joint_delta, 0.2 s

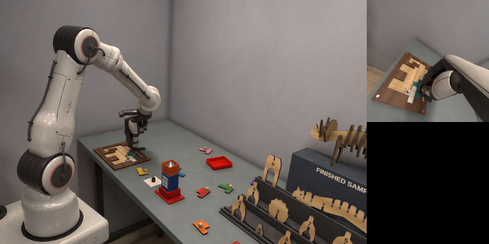R joints -12 16 113 43 48 -112, 562 244 76, 4 3 -100, 32 95 4, 1, tips 21 56 177, 34 78 178, 9 78 178, -14 58 88, -31 57 79. Torso joints 493. Base. Camera -255 -775 665, 70 62 -34, 67 -74 5

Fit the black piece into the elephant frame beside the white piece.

R486458545469558437499t500503499i499498499m500498499r500501501l501500500
